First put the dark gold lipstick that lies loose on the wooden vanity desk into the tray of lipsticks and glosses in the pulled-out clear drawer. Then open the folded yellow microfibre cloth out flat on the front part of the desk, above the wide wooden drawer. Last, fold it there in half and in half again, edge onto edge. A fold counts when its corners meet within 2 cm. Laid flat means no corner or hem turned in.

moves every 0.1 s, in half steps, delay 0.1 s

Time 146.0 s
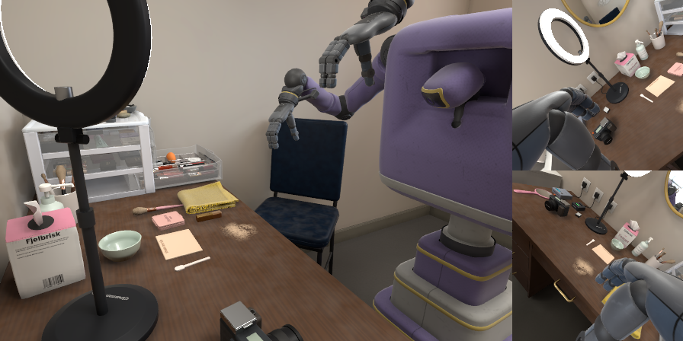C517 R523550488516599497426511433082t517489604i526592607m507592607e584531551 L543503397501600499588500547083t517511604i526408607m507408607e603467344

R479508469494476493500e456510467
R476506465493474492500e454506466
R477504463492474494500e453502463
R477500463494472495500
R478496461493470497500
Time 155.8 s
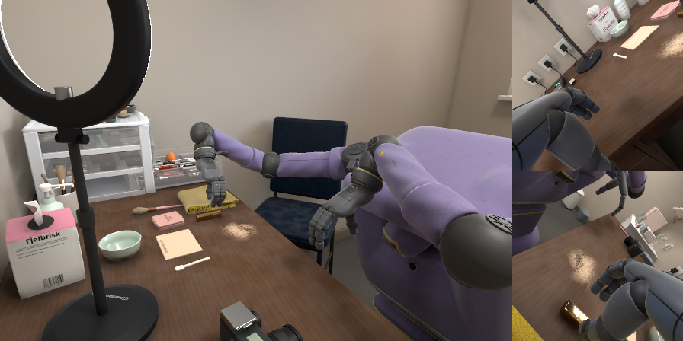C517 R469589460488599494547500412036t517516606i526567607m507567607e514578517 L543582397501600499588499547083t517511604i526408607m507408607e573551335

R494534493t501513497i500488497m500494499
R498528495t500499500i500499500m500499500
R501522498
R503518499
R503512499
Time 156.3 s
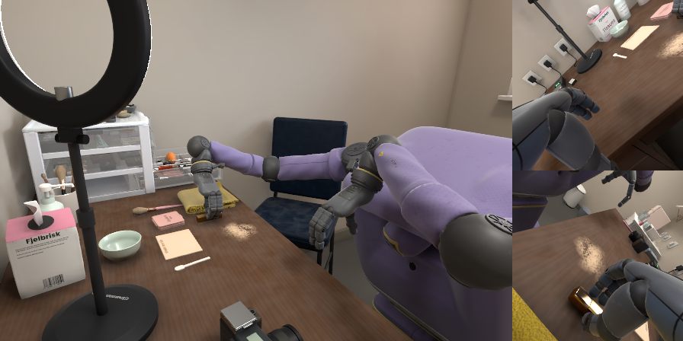C517 R467598459488599493548500412025t517521605i526561606m507561606e515581516 L543582397501600499588499547083t517511604i526408607m507408607e573551335

R503508499
R503510499
Ri500502501
hold
Ri500503501
Rt500503500i500499501m500498500
R502504501t500504501i500497501m500496501
R502498501
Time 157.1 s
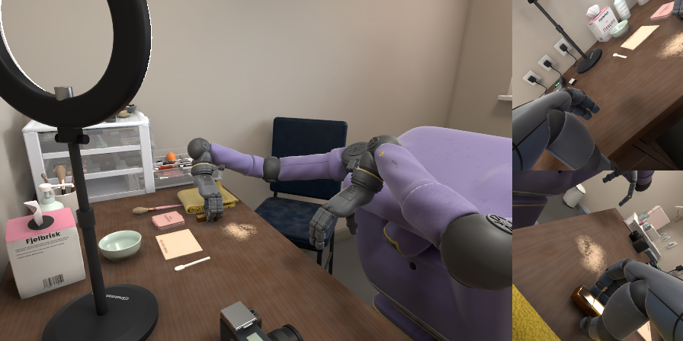C517 R467599459488599492548499412028t517518605i526561606m507561606e515582516 L543582397501600499588499547083t517511604i526408607m507408607e573551335

R502496501t500505500i500496500m500496500
Rt500506500i500495500m500495500
Ri500495500m500495500
Rt500505500i500495500m500495500
Rt500503499i500499499m500499499
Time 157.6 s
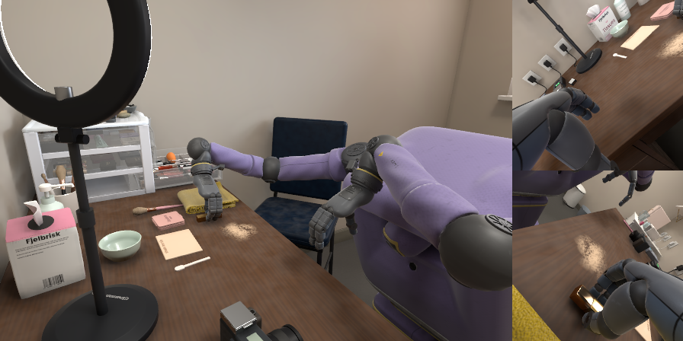C517 R467599459488599493548500412016t517524606i526556607m507556607e515582516 L543582397501600499588499547083t517511604i526408607m507408607e573551335

Rt501510497i500495498m500498499
Rt501517494i500490496m500495498
Rt502519494i500487495m500493498
hold
hold
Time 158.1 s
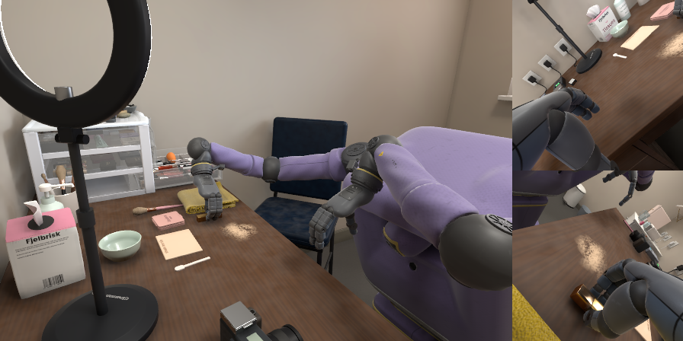C517 R467599459488599493548500412012t517527605i526555606m507555606e515582516 L543582397501600499588499547083t517511604i526408607m507408607e573551335

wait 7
R504496500
hold
R504496500
hold
hold
R502486501 Lt500497501i500504500m500504500
R502472505 Lt500489501i500512500m500512500
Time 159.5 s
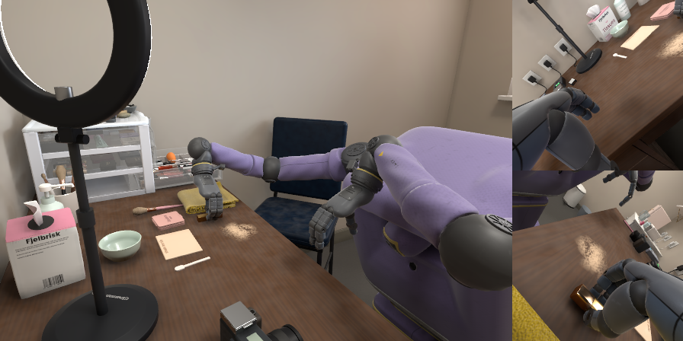C517 R468599459488599493548500412012t517527606i526555606m507555607e515582516 L543582397501600499588499547083t517511604i526408607m507408607e573551335

R502454510 Lt500489501i500512500m500512500e504492495
R500442515500502500500 L503496499t500487500i500512500m500512500
R498440523500508500500 L503494493499502502500t500489500i500512500m500512500e510484487
R494448532500514500500 L502496486t500488500i500512500m500512500e514480478
R492458542500524500500 L504492477499504502500t500486500i500512500m500512500e521474472
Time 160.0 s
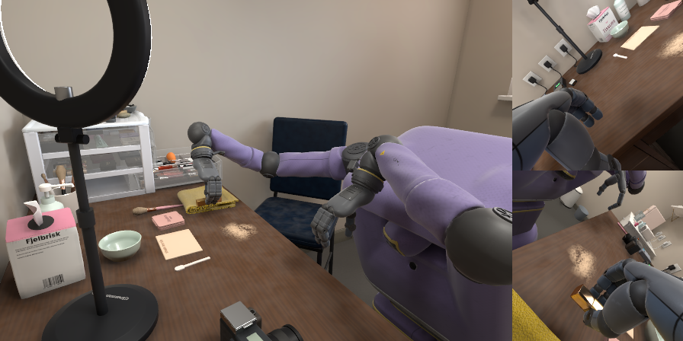C517 R466585464487599494543500410012t517527606i526555606m507555606e514576517 L543582396500600499589500546048t517492606i526428607m507428607e575547333

R489470548500532500500 L504490471500508500500t500488500i500512500m500512500e528474462
R488476551500536500500 L507486466500508500500t500490500i500511500m500511500e535470457
R485482552500536500500 L506488463499508502500t500496500i500506500m500506500e539468458
R486484555500536500500 L505488465501510503500t500498500i500504500m500504500e541472459
R486482555500538500500 L505488465501508503500i500501500m500501500e540478461
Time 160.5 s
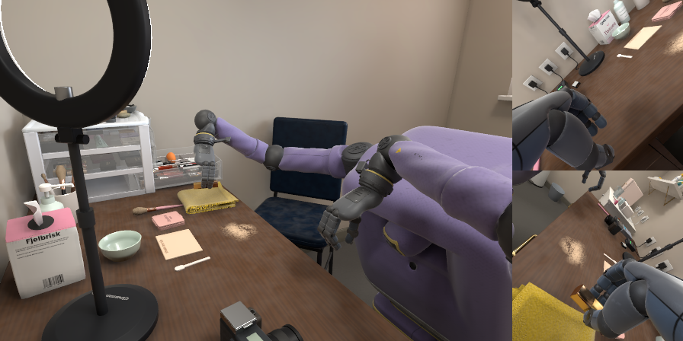C517 R462580477486599497516500401012t517527606i526555606m507555607e518573524 L544579388499600499592501540023t517480606i526441607m507441607e582539325

R487482553500538500500 L505488465500508500500t500492498i500507498m500504499e534492465
R487482553502538501500 L505486465499508502500t500497500i500500499m500500499e533500462
R485484552502538501500 L505488465499508502500t500499500i500499500m500499500
R485482552500538500500 L505488465499508502500
R486482555500536500500 L505488465501508503500
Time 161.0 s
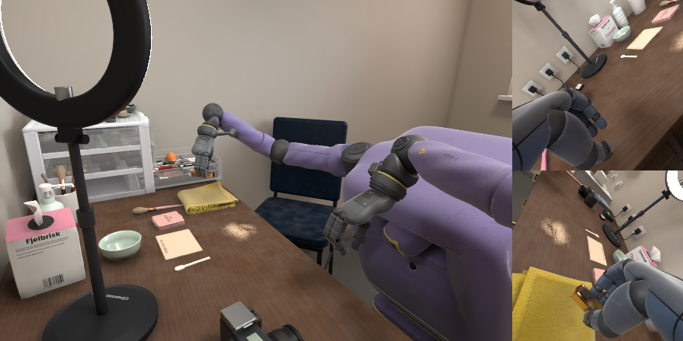C517 R458576492486599503480500402012t517527606i526555606m507555607e524570532 L545577378498600499594503533018t517476605i526443606m507443606e592536315

R486482555500536500500 L505488465501510503500
R487480553500538500500 L505488465500508500500
R487482553502538501500 L505488465500508500500
R487482553502538501500 L503488464499508502500
R487484553500538500500 L504488462499508502500
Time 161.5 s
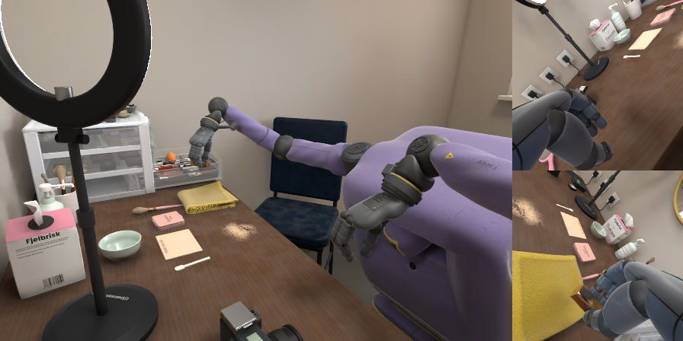C517 R453572507488599507447500415012t517527606i526555606m507555607e529566537 L545574369496600499597504525019t517477605i526442606m507442606e601539307

R486486555500538500500 L505486460501510503500
R489490554500536500500 L506484457501512503500
R489494552502536501500 L506484452499512502500
R490496555502538501500 L505484450499512502500
R490498555500538500500 L506484448501512503500
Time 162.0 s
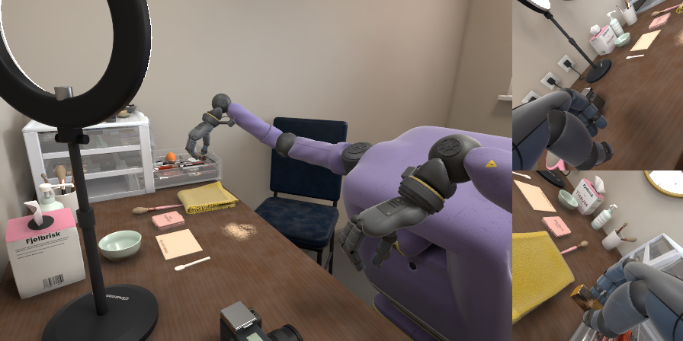C517 R449570522492599511421500439012t517527606i526555606m507555607e531564539 L546571357495600499599505515019t517477605i526442606m507442606e612543299

R491500553500536500500 L506482448501512503500
R491500553500536500500 L506482448499512502500
R490500555502538501500t501517494i500487494m500492497 L504482447498512504500
R489502552502536501500 L506484448501512503500
R489506552500534500500 L506484452501512503500
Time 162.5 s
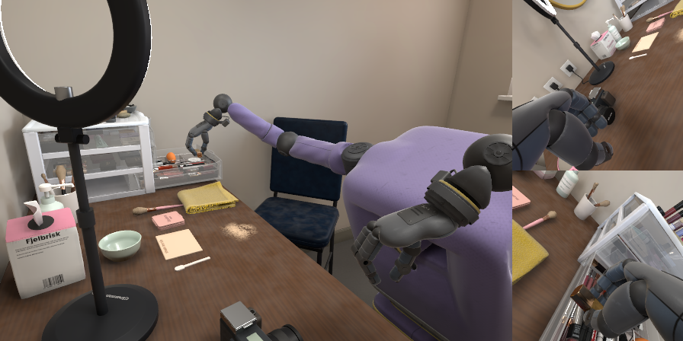C517 R445571537496599513405500470012t517527606i526555606m507555606e532564540 L547567343492600500600508504019t517477605i526442606m507442606e624548294

R488516550500526500500 L504488462499510502500
R486526544502518501500 L503490473499506502500
R484538539502510501500 L502494486
R487542534500504500500 L502496495
R491542524500502500500
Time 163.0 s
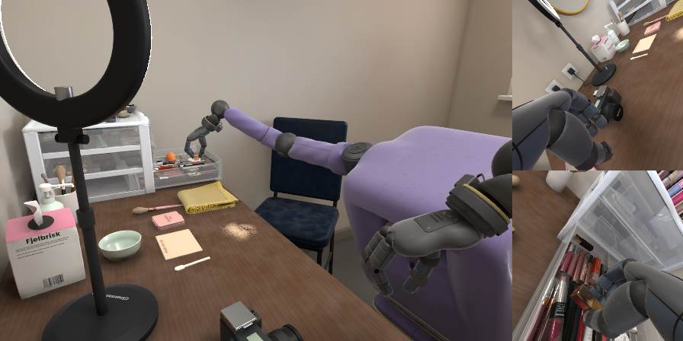C517 R441578550498599514401500488012t517527606i526555606m507555606e531564539 L548565335491600500600509497019t517477605i526442606m507442606e631551292

R495534515
R499526508
R502520501
R503514499 L503498499500502500500
R504506500
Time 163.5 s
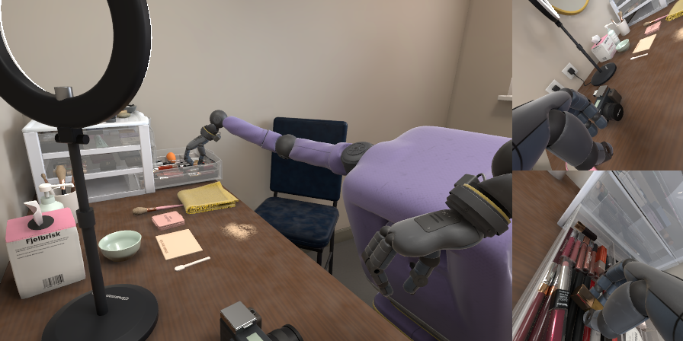C517 R439587553499599514401500489012t517527606i526555606m507555606e531566539 L548565335491600500600509497019t517477605i526442606m507442606e631551292

hold
R503500499
hold
hold
hold
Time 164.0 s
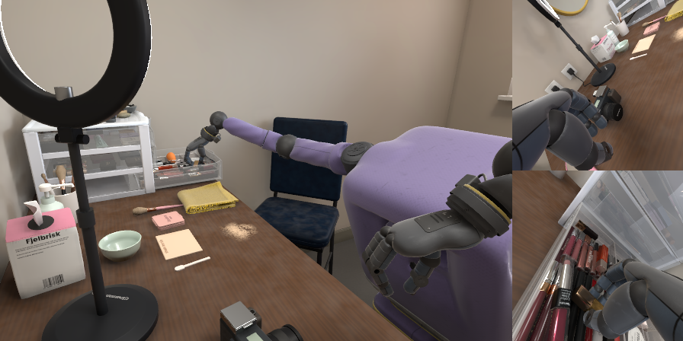C517 R439588553498599514401500489012t517526606i526554606m507554606e532566540 L548565335491600500600509497019t517477605i526442606m507442606e631551292

hold
L504496502
hold
R504498500 L504496500
hold
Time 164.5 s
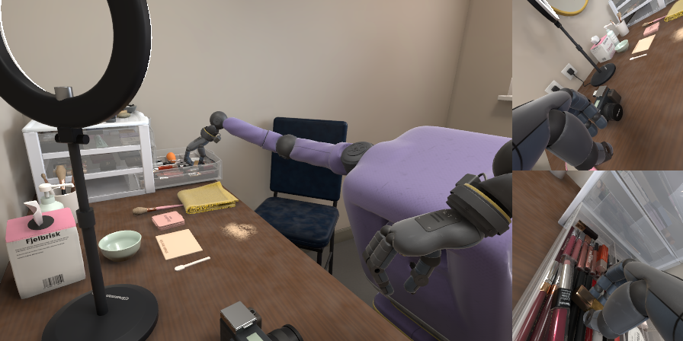C517 R439588553498599514401500489012t517526606i526554606m507554606e532566540 L548565335491600500600509497019t517477605i526442606m507442606e631551292

hold
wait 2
Rt500509498i500494498m500497499
Rt500499500i500499500m500499500
Rt500498500i500502500m500502500
Rt500496500i500504500m500504500
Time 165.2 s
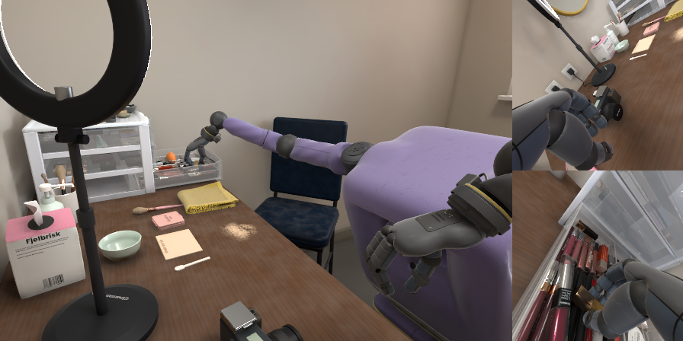C517 R439588553498599514401500489014t517525606i526555606m507555606e532566540 L548565335491600500600509497019t517477605i526442606m507442606e631551292

R503498499t500494500i500507500m500507500
Rt500494499m500507500
Ri500505500m500504500
Rt500499500
hold
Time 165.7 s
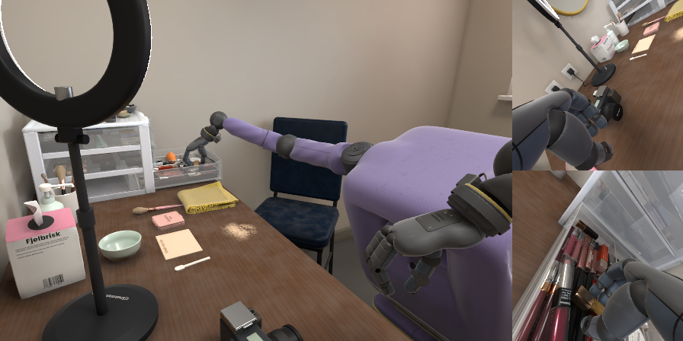C517 R439588553499599514401500489028t517518605i526562606m507562606e532566540 L548565335491600500600509497019t517477605i526442606m507442606e631551292

hold
Ri500500501
Ri500499500
Rt500502500i500500501
R505488498t501507499i500497499m500499500
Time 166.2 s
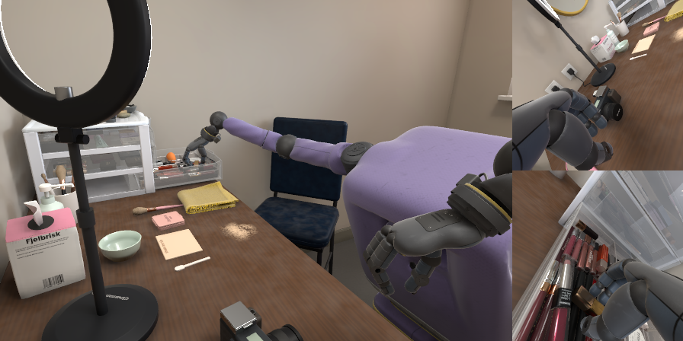C517 R439588553498599514401500489028t517518606i526562606m507562606e532566540 L548565335491600500600509497019t517477605i526442606m507442606e631551292

R506476496t501513497i500492498m500496499
R506458492t500499500i500499500m500499500
R509446484
R518438471500498500500e495488496
R525438459500496500500e505484504
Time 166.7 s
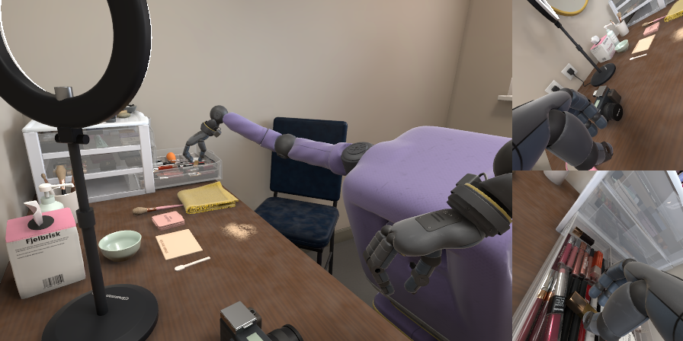C517 R440581551498599514401500489021t517523605i526560606m507560606e530565539 L548565335491600500600509497019t517477605i526442606m507442606e631551292

R530448454500490500500e506492505
R529464452498484499500
R525482459499476497500
R522490466499468497500
R520496472497464497500
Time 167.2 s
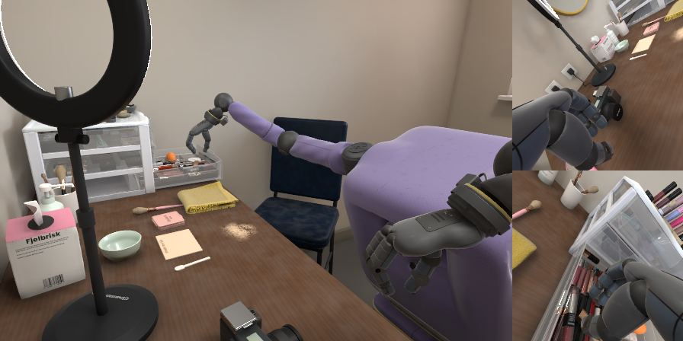C517 R447570540498599513403501477025t517520606i526561606m507561606e533563541 L548565335491600500600509497019t517477605i526442606m507442606e631551292

R519498473496464498500
R519500473496464498500
R519498473499464497500
R517498473499464497500
R518498471498464499500
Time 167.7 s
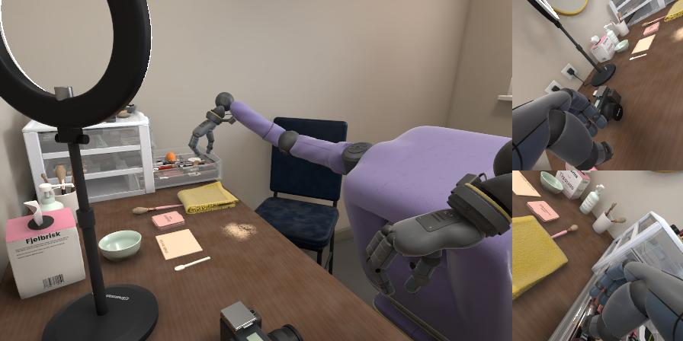C517 R451570532496599511416503446025t517520606i526561606m507561606e533563541 L548565335491600500600509497019t517477605i526442606m507442606e631551292

R519498473496464498500
R519498473497464497500
R517498473499464497500
R517498473499464497500
R519500473499466497500
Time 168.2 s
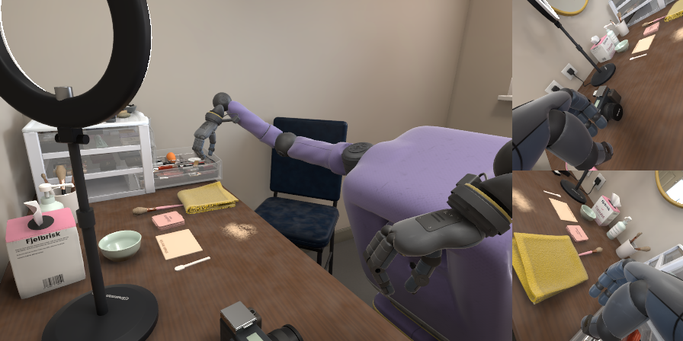C517 R455570525496600508439503421025t517520606i526561606m507561606e530564538 L548565335491600500600509497019t517477605i526442606m507442606e631551292

R520500472499466497500
R522502466496464498500
R525504461496464498500
R527510455499464497500e494508493
R531512451499464497500e497508497
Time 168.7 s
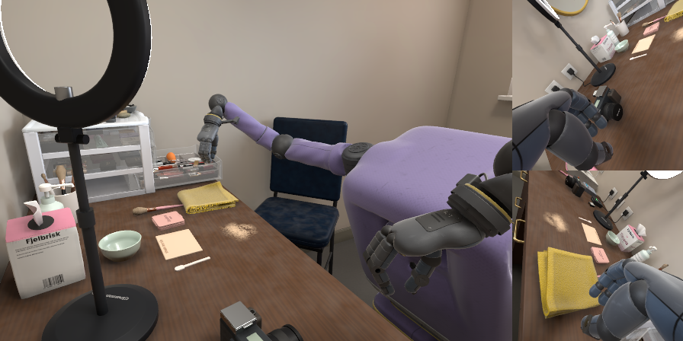C517 R460572516496600504469503405025t517520606i526561606m507561606e527565535 L548565335491600500600509497019t517477605i526442606m507442606e631551292

R534514445499464497500e497510497
R533516442499464497500
R533516442497464497500
R533516442497466497500
R533516442497464497500
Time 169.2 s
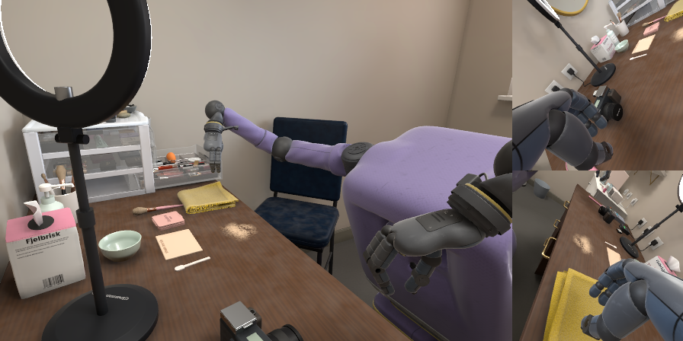C517 R468576501497600502503502400025t517520606i526561606m507561606e527568535 L548565335491600500600509497019t517477605i526442606m507442606e631551292

R533516442497464497500
R530514448498468499500
R528512453498472499500
R522506466498478499500e489506486
R514504478499486497500e492500490
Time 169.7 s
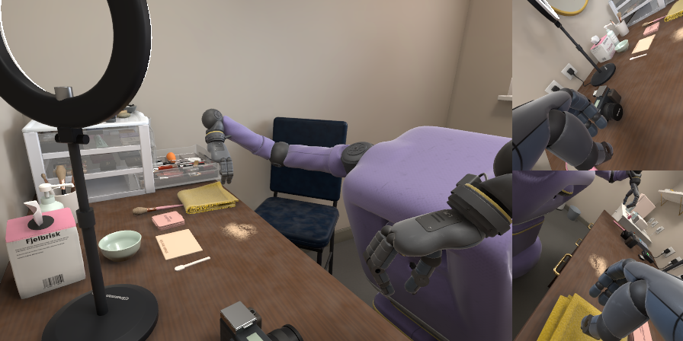C517 R476581487499600500534500406025t517520606i526561606m507561606e524572531 L548565335491600500600509497019t517477605i526442606m507442606e631551292

R509500491500494500500
hold
R503498499500500500500
R502496501
hold
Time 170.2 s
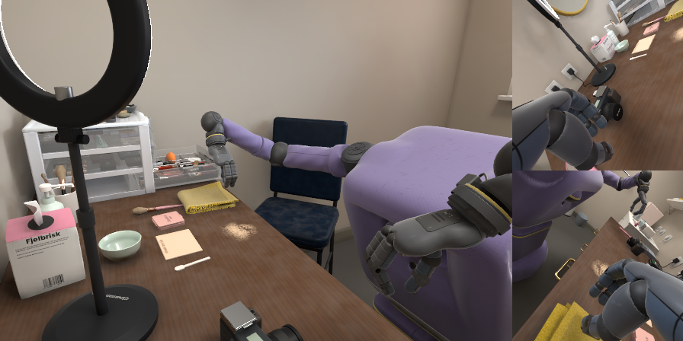C517 R478582484500600500540500408025t517520606i526561606m507561606e523572531 L548565335491600500600509497019t517477605i526442606m507442606e631551292

R503498499
R503504497
R505514494502500501500
R505526489505502502500
R505536485507502503500
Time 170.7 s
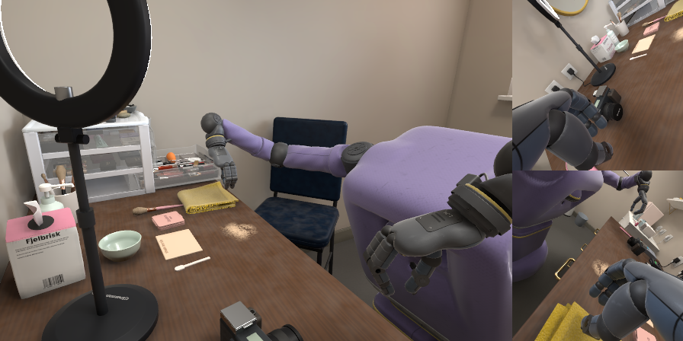C517 R478584483500600501540501408025t517520606i526561606m507561606e524572531 L548565335491600500600509497019t517477605i526442606m507442606e631551292

R505540485507502503500
R506538487505502502500
R506530492
R504520495
R503512499
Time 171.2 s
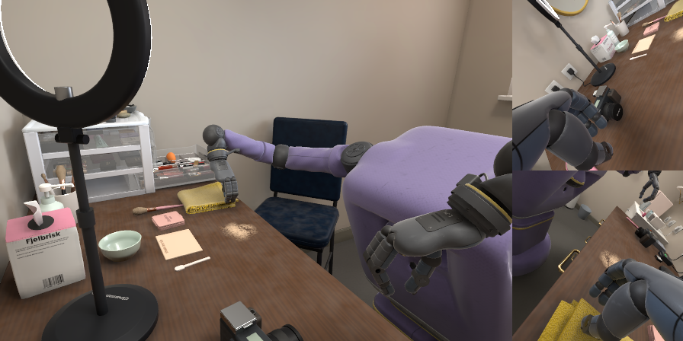C517 R479594480498600506538506408025t517520606i526561606m507561606e525575533 L548565335491600500600509497019t517477605i526442606m507442606e631551292

R502506501
hold
hold
hold
Rt500505500i500495500m500495500
hold
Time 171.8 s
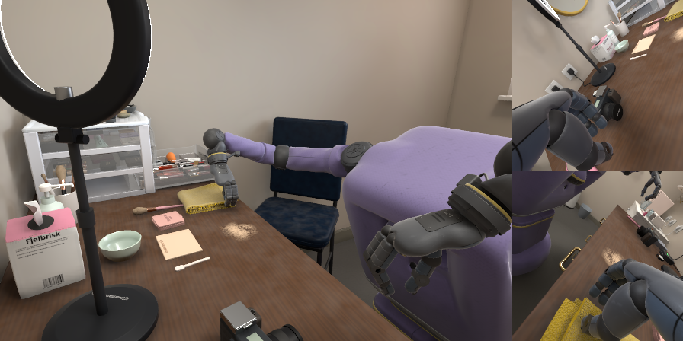C517 R479596480498600506538506408025t517520606i526561606m507561606e526575533 L548565335491600500600509497019t517477605i526442606m507442606e631551292

Ri500495500m500495500
Rt500504500i500495500m500495500
Rt500504500i500495500m500495500
Rt500505500i500495500m500495500
Rt500505500i500495500m500495500
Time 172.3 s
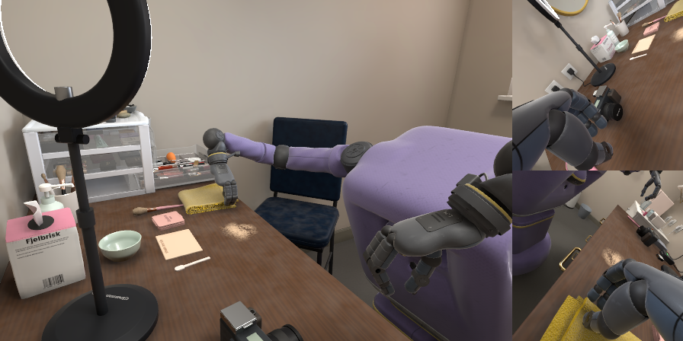C517 R479596480498600506538506408011t517525606i526552606m507552606e526575533 L548565335491600500600509497019t517477605i526442606m507442606e631551292

Rt500506500i500495500m500495500
Rt500506500i500495500m500495500
Ri500494500m500494500
Rt501503499i500494500m500494500
Ri500499499m500493499
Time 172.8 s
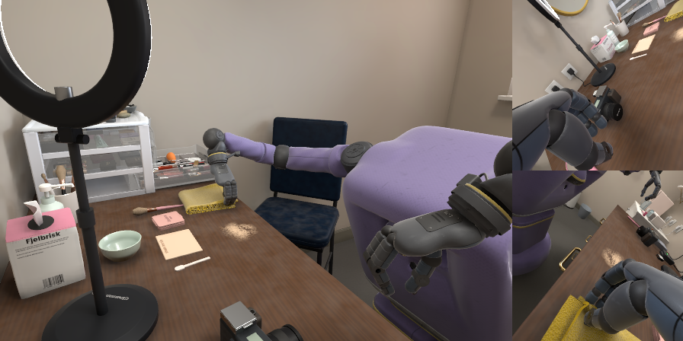C517 R479596480498600506538506408005t515527607i526548608m507548608e526575533 L548565335491600500600509497019t517477605i526442606m507442606e631551292

Rt502511497i500494497m500496498
Rt503522493i500489493m500493496
Rt504531486i500482489m500490494
Rt505534484i500480487m500488494
hold
